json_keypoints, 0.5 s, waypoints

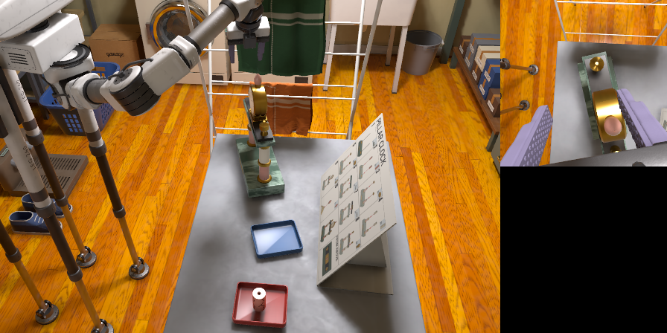R 692 188 399, -16 30 -94, 89 46 0, 68. Camera 1057 -924 1005, -23 72 -66, 96 29 -2
{"arm": {"points": [710.7, 151.4, 511.4, 652.7, 167.6, 398.7, 730.8, 207.7, 398.5]}}

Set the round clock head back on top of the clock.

{"arm": {"points": [708.9, 152.6, 512.9, 650.6, 169.1, 400.4, 728.7, 209.2, 400.1]}}
